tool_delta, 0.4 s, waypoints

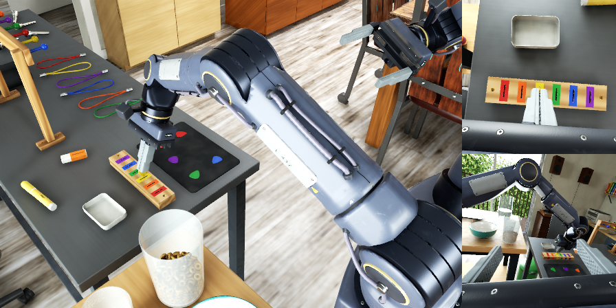R 257 392 727, -89 7 -46, -45 -33 83, 110. L -208 632 686, -30 91 -28, -69 0 73, 0. Camera 691, -1 66 75, 100 1 0

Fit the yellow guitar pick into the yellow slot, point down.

R500500500500500500500 L499501503501499499499
